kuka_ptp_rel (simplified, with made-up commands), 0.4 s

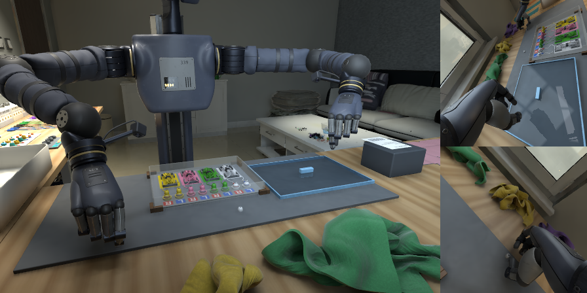R joints 85 42 -101 81 66 -43 37, 668 -211 26, 0 0 -100, 97 26 0, 11, tips 17 28 107, 18 66 108, 7 44 74, -10 41 66, -22 39 60. L joints 85 74 -89 95 110 -55 -37, 529 357 105, 0 0 -100, -64 77 0, 7, tips 15 -31 125, 16 -63 126, 6 -43 74, -10 -40 66, -21 -39 59. Torso joints 546. Base. Camera 1110 -147 324, -91 28 -30, 29 96 -2

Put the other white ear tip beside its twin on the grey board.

R: PTP_REL {A1 -1.96, A2 -0.58, A3 -0.10, A4 -1.01, A5 -1.70, A6 1.53, A7 0.80}
R: GRIP(11.1)
L: PTP_REL {A1 0.00, A2 0.06, A3 0.01, A4 0.06, A5 0.00, A6 0.01, A7 0.00}
